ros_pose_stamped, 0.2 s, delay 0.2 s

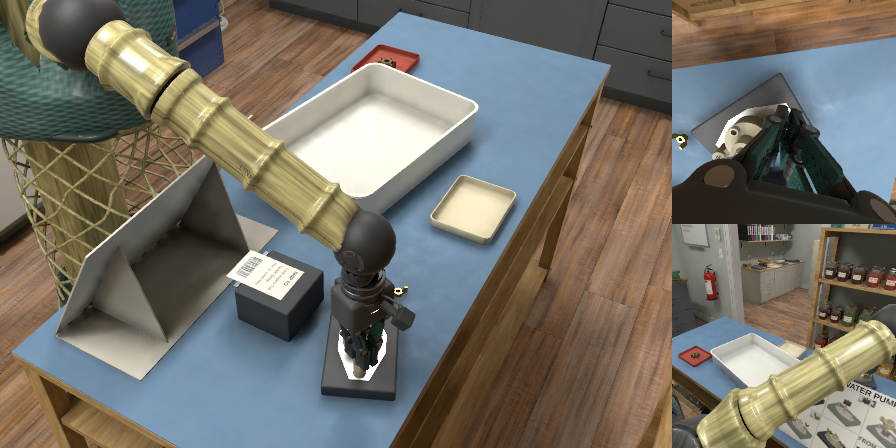R 737 -770 88, 1 0 -100, -71 -70 -1, 3. Base. Camera 799 -1484 989, -11 74 -67, 99 15 0
pose: {position: {x: 0.7375, y: -0.7702, z: 0.0877}, orientation: {x: -0.922, y: 0.388, z: -0.005, w: 0.002}}
gripper: {position: 0.0032}
base: {forward: 0.0000, left: 0.0000, turn_left: 0.000}

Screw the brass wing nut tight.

pose: {position: {x: 0.7360, y: -0.7675, z: 0.0860}, orientation: {x: -0.698, y: 0.716, z: 0.001, w: 0.002}}
gripper: {position: 0.0000}
base: {forward: -0.0001, left: 0.0000, turn_left: 0.000}
